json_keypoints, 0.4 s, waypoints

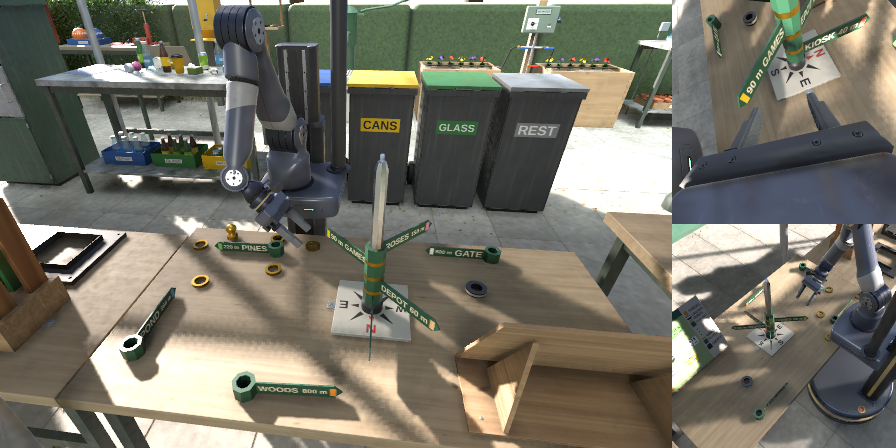R 383 110 187, 6 73 -68, 99 -10 -2, 65. Base. Camera 1164 308 729, -84 -11 -54, -13 99 0
{"arm": {"points": [375.5, 21.8, 268.6, 340.8, 114.0, 188.0, 425.2, 105.5, 186.6]}, "base": [0.0, 0.0, 0.000]}

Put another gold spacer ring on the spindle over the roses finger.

{"arm": {"points": [341.0, -108.4, 182.6, 292.8, -21.0, 103.7, 377.5, -17.6, 101.2]}, "base": [-0.1, -0.1, 0.000]}
